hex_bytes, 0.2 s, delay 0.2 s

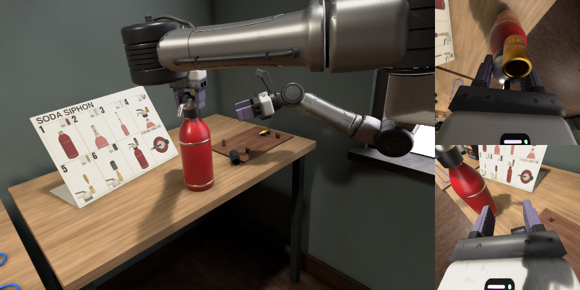R 51 321 989, -97 24 1, 1 -1 100, 54. L -96 248 870, 0 100 0, 91 0 -41, 52. Base. Camera 518, -3 40 91, 100 8 0

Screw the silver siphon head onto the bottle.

8008008008008008006BD80080080D802802ADA8E6800800800
